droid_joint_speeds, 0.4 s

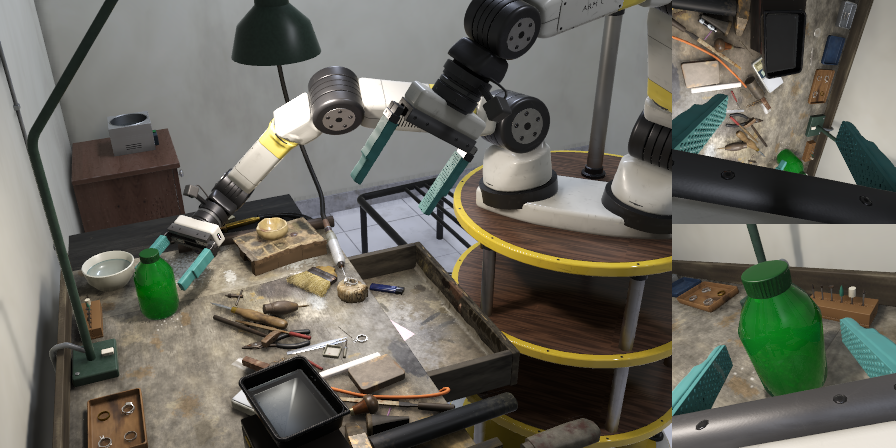R joints 43 65 -38 76 122 74 47, 598 -732 72, 94 -9 -34, -9 -100 0, 110. L joints -16 30 18 75 -4 50 -109, 679 -178 396, 34 -45 -83, 56 -62 56, 110. Camera 1494 165 818, -78 -42 -47, -45 89 -5

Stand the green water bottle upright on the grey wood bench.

[-0.22, -0.37, -0.44, 0.35, -0.61, -0.09, 0.34, 0.00, 0.00, 0.00, 0.00, 0.00, 0.00, 0.00, 0.00, 0.00]
